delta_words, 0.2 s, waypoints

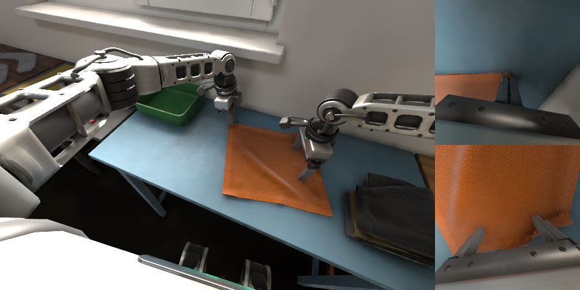R 255 434 283, 0 100 0, 13 0 99, 104. L 52 427 454, 19 98 -8, 39 0 92, 2. Base. Head 14 52. Camera 1232, 0 78 62, 100 0 0

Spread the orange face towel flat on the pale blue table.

R right 38 near 16 tipaway 0 L left 1 up 1 tipaway 0 open 1 B500500500
